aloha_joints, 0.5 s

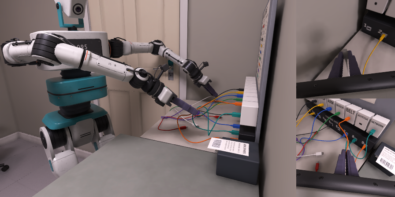R joints 94 -4 -117 68 63 -16 -132, 599 225 928, 47 67 -57, 82 -57 0, 4. L joints 83 89 -105 96 38 -62 94, 425 705 872, 29 64 -71, 91 -42 -1, 16. Torso joints 352. Base. Camera 1013 -391 1193, -71 64 -27, 68 73 -4
[1.443, 1.560, -1.831, 1.668, 0.664, -1.087, 1.639, 0.12, 1.638, -0.074, -2.033, 1.187, 1.095, -0.287, -2.296, 0.03, 0.352, 0.000, 0.000, 0.000]

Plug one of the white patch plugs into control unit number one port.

[1.425, 1.578, -1.825, 1.572, 0.711, -0.838, 1.414, 0.00, 1.638, -0.075, -2.033, 1.187, 1.095, -0.287, -2.296, 0.00, 0.352, 0.000, 0.000, 0.000]
